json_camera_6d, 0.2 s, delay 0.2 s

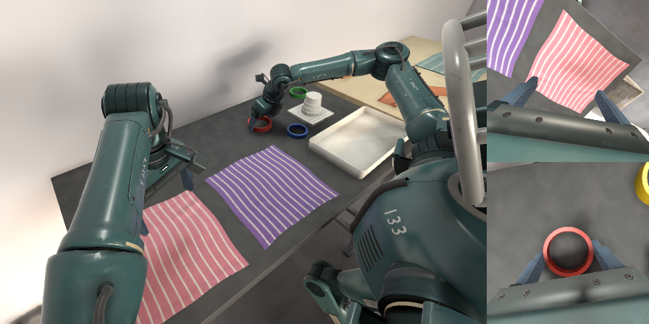R 62 -149 937, -25 51 82, 72 -48 51, 86. L -144 81 479, 0 74 68, -53 57 -63, 110. Base. Camera 540, 0 -74 -68
{"right": {"position": [0.062, -0.149, 0.937], "rotation": [-0.652, -0.717, 0.246, 0.716, -0.477, 0.509], "gripper": 0.086}, "left": {"position": [-0.144, 0.081, 0.479], "rotation": [0.850, 0.355, -0.390, -0.527, 0.575, -0.626], "gripper": 0.110}, "base": [0.000, 0.000, 0.000]}

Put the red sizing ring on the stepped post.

{"right": {"position": [0.062, -0.184, 0.906], "rotation": [-0.653, -0.716, 0.246, 0.716, -0.477, 0.510], "gripper": 0.077}, "left": {"position": [-0.144, 0.081, 0.479], "rotation": [0.850, 0.355, -0.390, -0.527, 0.575, -0.626], "gripper": 0.110}, "base": [0.000, 0.000, 0.000]}
